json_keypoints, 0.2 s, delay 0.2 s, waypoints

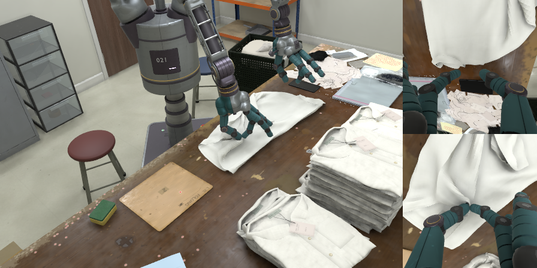R 626 354 806, 1 18 -98, 0 98 18, 0, tips 0 -15 230, 37 135 229, 0 12 232, -37 124 232. L 257 658 863, 20 17 -97, -74 -62 -26, 53, tips 0 42 232, 37 -164 207, 0 -39 235, -37 -164 207. Camera 1999 247 1851, -80 -4 -60, 2 99 -10
{"right": {"points": [624.3, 332.3, 924.1, 625.8, 344.0, 804.3, 625.8, 363.7, 807.9], "thumb": [0.0, -15.2, 230.2], "index": [36.8, 134.9, 228.7], "middle": [0.0, 11.8, 231.9], "ring": [-36.8, 124.1, 231.9]}, "left": {"points": [232.6, 638.1, 978.8, 229.3, 635.5, 853.4, 283.8, 680.6, 872.4], "thumb": [0.0, 42.5, 232.2], "index": [36.8, -163.8, 206.6], "middle": [0.0, -39.1, 234.7], "ring": [-36.8, -163.8, 206.8]}}

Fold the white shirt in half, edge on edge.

{"right": {"points": [623.3, 332.5, 920.8, 625.2, 344.8, 801.0, 625.3, 364.4, 804.7], "thumb": [0.0, 2.0, 222.2], "index": [36.9, 141.9, 223.9], "middle": [0.0, -14.0, 219.7], "ring": [-36.9, 124.7, 232.1]}, "left": {"points": [233.9, 638.4, 979.4, 229.4, 635.1, 854.1, 283.9, 680.3, 872.3], "thumb": [0.0, 42.7, 232.1], "index": [36.9, -163.5, 206.2], "middle": [0.0, -38.5, 234.8], "ring": [-36.9, -164.6, 206.0]}}
